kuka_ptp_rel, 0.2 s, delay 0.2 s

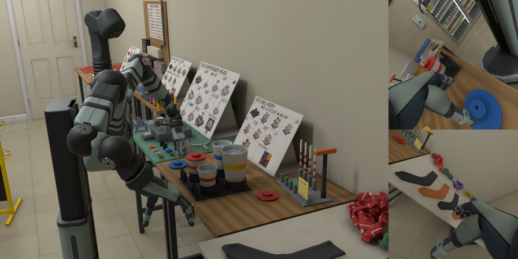R joints 170 40 -100 77 -78 -35 -33, 213 -642 325, 0 0 -100, 100 0 0, 81, tips 13 -10 103, 18 89 104, 3 90 105, -11 90 102. L joints 151 56 -32 102 -7 -47 -131, 321 423 82, 0 -1 -100, -17 99 -1, 81, tips 13 7 104, 18 -86 105, 3 -86 106, -10 -86 102. Torso joints 751. Base. Camera 186 -1502 813, 11 95 -31, 99 -13 -5

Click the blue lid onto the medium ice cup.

R: PTP_REL {A1 -0.04, A2 -0.08, A3 -0.01, A4 0.10, A5 -0.01, A6 0.03, A7 -0.03}
L: PTP_REL {A1 -1.32, A2 0.74, A3 0.52, A4 -1.12, A5 -0.21, A6 -0.10, A7 -0.57}
L: GRIP(80.4)
